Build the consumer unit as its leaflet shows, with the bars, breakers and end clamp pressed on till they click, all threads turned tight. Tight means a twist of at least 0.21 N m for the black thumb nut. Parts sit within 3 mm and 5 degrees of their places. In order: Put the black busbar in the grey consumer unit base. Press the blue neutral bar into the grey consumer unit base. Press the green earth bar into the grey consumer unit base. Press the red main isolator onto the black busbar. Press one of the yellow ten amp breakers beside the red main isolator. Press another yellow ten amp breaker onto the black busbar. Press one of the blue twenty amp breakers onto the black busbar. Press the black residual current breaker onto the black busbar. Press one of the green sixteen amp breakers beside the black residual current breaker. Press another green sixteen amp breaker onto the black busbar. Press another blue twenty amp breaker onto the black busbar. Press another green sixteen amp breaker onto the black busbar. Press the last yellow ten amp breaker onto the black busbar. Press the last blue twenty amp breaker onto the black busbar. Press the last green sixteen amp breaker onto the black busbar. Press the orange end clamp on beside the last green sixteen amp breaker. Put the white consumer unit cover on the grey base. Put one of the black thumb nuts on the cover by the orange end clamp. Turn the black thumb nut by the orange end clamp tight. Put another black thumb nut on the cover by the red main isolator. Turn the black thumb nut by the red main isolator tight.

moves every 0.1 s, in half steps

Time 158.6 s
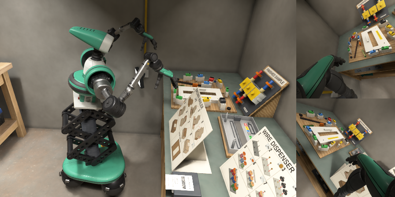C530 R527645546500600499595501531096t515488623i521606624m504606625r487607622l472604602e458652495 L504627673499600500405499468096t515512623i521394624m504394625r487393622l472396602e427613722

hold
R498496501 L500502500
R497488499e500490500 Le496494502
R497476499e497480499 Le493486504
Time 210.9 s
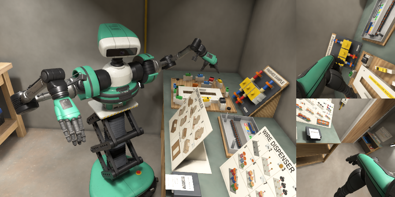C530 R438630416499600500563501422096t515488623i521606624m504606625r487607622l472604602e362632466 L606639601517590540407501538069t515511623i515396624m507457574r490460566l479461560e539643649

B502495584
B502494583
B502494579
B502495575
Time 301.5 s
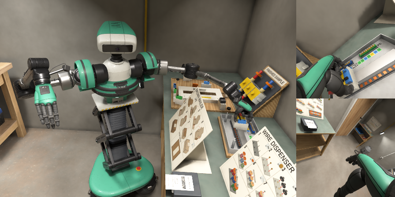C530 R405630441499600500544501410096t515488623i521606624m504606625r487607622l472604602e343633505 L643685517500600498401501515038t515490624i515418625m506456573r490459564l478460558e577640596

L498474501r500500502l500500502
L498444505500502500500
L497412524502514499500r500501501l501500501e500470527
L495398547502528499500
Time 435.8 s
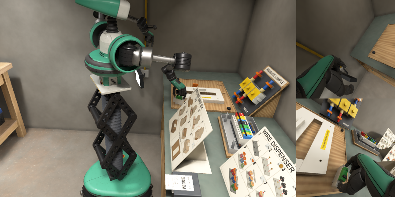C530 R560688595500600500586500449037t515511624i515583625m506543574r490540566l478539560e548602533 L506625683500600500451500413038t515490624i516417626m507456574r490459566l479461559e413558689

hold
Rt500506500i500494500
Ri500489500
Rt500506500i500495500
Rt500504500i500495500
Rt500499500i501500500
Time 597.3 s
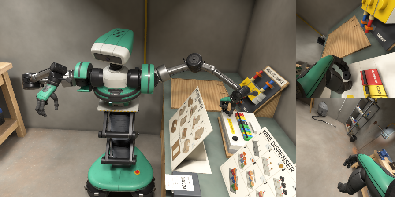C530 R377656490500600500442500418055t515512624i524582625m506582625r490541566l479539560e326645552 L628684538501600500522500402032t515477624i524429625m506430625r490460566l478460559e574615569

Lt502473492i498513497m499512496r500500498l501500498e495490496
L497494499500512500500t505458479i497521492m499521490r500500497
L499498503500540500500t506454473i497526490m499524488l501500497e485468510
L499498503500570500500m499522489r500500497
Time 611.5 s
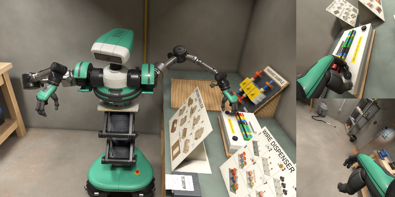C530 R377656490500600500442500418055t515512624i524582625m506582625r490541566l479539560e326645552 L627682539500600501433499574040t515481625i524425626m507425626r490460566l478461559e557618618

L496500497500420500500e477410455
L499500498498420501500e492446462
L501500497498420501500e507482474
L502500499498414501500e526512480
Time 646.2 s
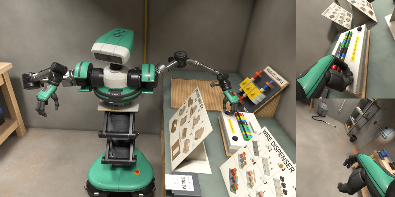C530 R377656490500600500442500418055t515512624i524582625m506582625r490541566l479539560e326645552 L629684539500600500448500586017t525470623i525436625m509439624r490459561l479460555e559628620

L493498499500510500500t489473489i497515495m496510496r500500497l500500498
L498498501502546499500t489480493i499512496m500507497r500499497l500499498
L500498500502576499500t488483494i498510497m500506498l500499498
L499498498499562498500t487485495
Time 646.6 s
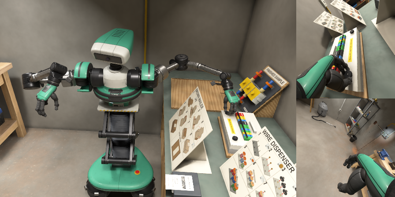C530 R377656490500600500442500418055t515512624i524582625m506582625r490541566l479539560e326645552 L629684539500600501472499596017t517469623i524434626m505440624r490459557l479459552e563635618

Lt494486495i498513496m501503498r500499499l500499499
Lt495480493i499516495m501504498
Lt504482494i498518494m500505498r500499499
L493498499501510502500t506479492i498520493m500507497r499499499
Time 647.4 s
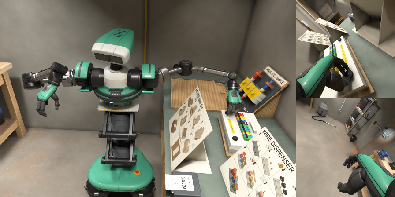C530 R377656490500600500442500418055t515512624i524582625m506582625r490541566l479539560e326645552 L630684539500600499510501600012t512467623i525434626m506445623r489458556l478458551e568641612

L489498501503506501500t503487496i497513496m500497501
Lt502491497i498512496m500495501
Lt503493498i498511497
Lt502496499i499508498m501497501
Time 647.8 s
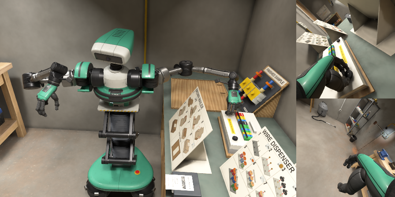C530 R377656490500600500442500418055t515512624i524582625m506582625r490541566l479539560e326645552 L629684539500600500512500599015t512467623i524433626m506442623r490457556l478458551e569641611

Lt501498500i500502500m500501500
Lt501500500i500499500
Lt501500500i500498500m500500499
Lt501501500i500497500m500499500
Lt501502500i500497500m500498500
Lt501506500i500495500m501491501r500501502l500501501
Lt502513500i500491499m501481501r500502503l501502503
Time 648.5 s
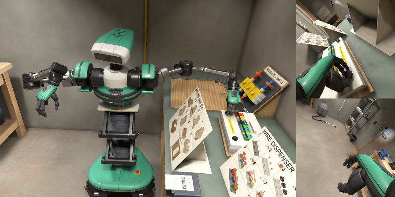C530 R377656490500600500442500418055t515512624i524582625m506582625r490541566l479539560e326645552 L629684539500600500512500599022t512471623i524429626m505440623r490457556l478458551e569641611

L495498498500500500500t502512501i500493499m502477501r500502507l501502506
Li500496500m501486501r500500504l500500504
L501500502m500497501r500500503l500501503
Li500501500m500503501r500500502l500500502
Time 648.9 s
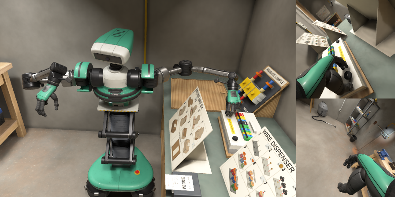C530 R376656490500600500442500418055t515512624i524582625m506582625r490541566l479539560e326645552 L628684539500600500512500599048t514483624i524422626m507419625r490458562l478460556e568641611

Lt501501500
Lr500500502l501500502
Lr500500502
hold
Lr500501501l500500501
Lr500501501
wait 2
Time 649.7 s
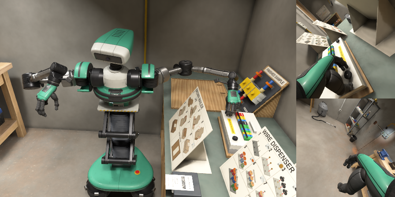C530 R377656490500600500442500418055t515512624i524582625m506582625r490541566l479539560e326645552 L628684539500600500512500599046t515484624i524423625m507422625r490460566l478461559e568641611

hold
L500496500
L500478500
L498456501
L492430502500504500500
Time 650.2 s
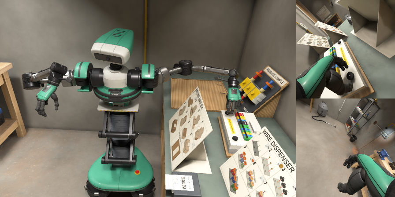C530 R377656490500600500442500418055t515512624i524582625m506582625r490541566l479539560e326645552 L628680539500600500512500599046t515484624i524423625m507422625r490460566l478461560e568640611

L477416503500508500500
L450420503500518500500
L424432505500526500500
L410442508500532500500
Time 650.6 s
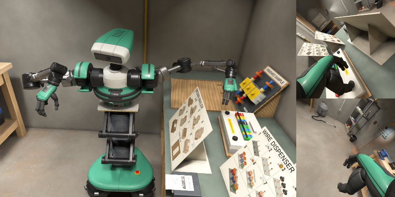C530 R377656490500600500442500418055t515512624i524582625m506582625r490541566l479539560e326645552 L617663539501600500526500597046t515484624i524423625m507422625r490460566l478461560e567636613

L405448508500534500500e481488523
L409452506501532502500
L417458504501530502500
L439468504501522502500
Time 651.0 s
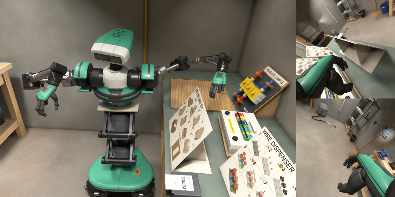C530 R376656490500600500442500418055t515512624i524582625m506582625r490541566l479539560e326645552 L600653541501600500546499589046t515484624i524423625m507422625r490460566l478461560e563635618

L462480504501514502500
L480490501499508503500
hold
hold
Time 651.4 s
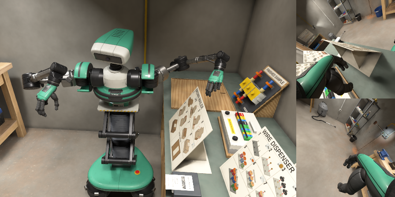C530 R377656490500600500442500418055t515512624i524582625m506582625r490541566l479539560e326645552 L596651541500600500550500587046t515484624i524423625m507422625r490460566l478461560e562635618

hold
hold
hold
hold
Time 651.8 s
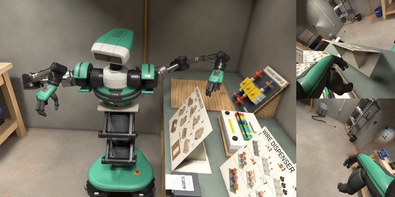C530 R377656490500600500442500418055t515512624i524582625m506582625r490541566l479539560e326645552 L596651541500600500550500587046t515484624i524423625m507422625r490460566l478461560e562635618

hold
hold
hold
hold
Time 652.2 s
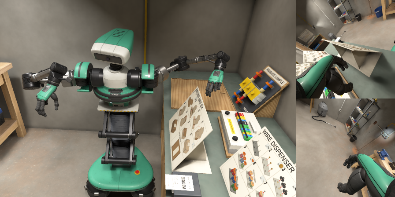C530 R377656490500600500442500418055t515512624i524582625m506582625r490541566l479539560e326645552 L596651541500600500550500587046t515484624i524423625m507422625r490460566l478461560e562635618

done
